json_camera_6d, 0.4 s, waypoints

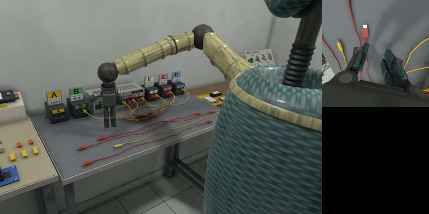R -236 64 1104, -5 91 42, -25 -42 87, 44. Base. Camera 598, 6 -91 -41
{"arm": {"position": [-0.236, 0.064, 1.104], "rotation": [-0.967, 0.056, -0.248, -0.248, -0.417, 0.874], "gripper": 0.044}, "base": [0.000, 0.000, 0.000]}

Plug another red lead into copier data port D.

{"arm": {"position": [-0.249, 0.086, 1.064], "rotation": [-0.910, 0.121, -0.396, -0.410, -0.403, 0.818], "gripper": 0.044}, "base": [0.000, 0.000, 0.000]}
